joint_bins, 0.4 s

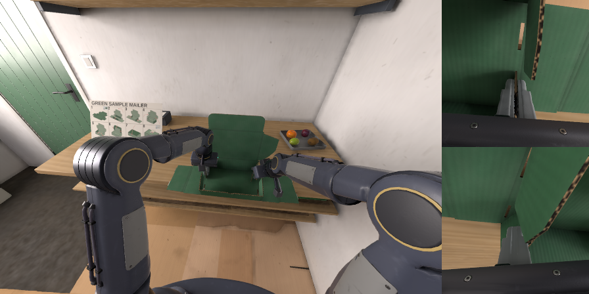R joints -44 24 -38 108 8 20 -20, 535 -107 908, 56 21 -80, -34 94 0, 0. L joints -27 35 -16 84 -14 61 20, 532 133 889, 12 0 -99, -1 100 0, 3. Torso joints 382. Base. Camera 57 21 1415, 79 7 -61, 10 -100 1

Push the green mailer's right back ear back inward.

81 171 84 104 129 150 206 0 128 128 128 128 128 128 128 8 128 128 128 128
